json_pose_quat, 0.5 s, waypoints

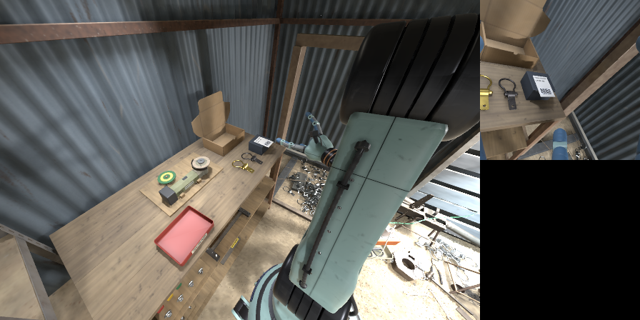R 248 -384 371, 93 -35 -7, -35 -93 6, 142, tips 0 -82 147, 71 41 147, -71 41 147. Base. Camera 30 153 720, 52 -53 -67, -71 -71 0
{"arm": {"position": [0.248, -0.384, 0.371], "rotation": [0.144, 0.723, -0.109, 0.667], "gripper": 0.142, "thumb": [0.000, -0.082, 0.147], "index": [0.071, 0.041, 0.147], "middle": [-0.071, 0.041, 0.147]}, "base": [0.000, 0.000, 0.000]}

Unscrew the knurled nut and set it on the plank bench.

{"arm": {"position": [0.248, -0.386, 0.371], "rotation": [0.144, 0.723, -0.110, 0.667]}, "base": [0.023, -0.075, 0.000]}
